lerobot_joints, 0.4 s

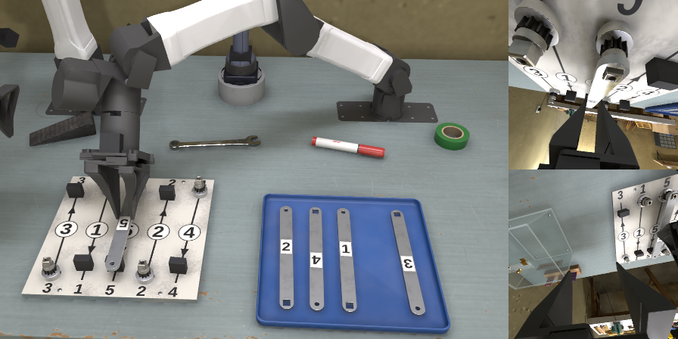R joints -10 6 87 73 87 -8, 369 -352 991, 26 0 -97, 2 100 1, 75. L joints 60 57 43 55 127 51, 410 -154 866, 69 0 -72, 0 100 0, 19. Camera 992 74 1468, -75 -4 -66, -4 100 -1
{"right_j1.pos": -9.9, "right_j2.pos": 5.7, "right_j3.pos": 86.5, "right_j4.pos": 73.1, "right_j5.pos": 87.4, "right_j6.pos": -8.3, "right_grip.pos": 100, "left_j1.pos": 59.9, "left_j2.pos": 57.1, "left_j3.pos": 42.5, "left_j4.pos": 54.8, "left_j5.pos": 126.8, "left_j6.pos": 51.0, "left_grip.pos": 26}

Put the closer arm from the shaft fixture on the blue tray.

{"right_j1.pos": -9.9, "right_j2.pos": 5.7, "right_j3.pos": 86.5, "right_j4.pos": 73.1, "right_j5.pos": 87.4, "right_j6.pos": -8.3, "right_grip.pos": 100, "left_j1.pos": 59.8, "left_j2.pos": 58.3, "left_j3.pos": 39.0, "left_j4.pos": 57.2, "left_j5.pos": 126.1, "left_j6.pos": 50.2, "left_grip.pos": 13}
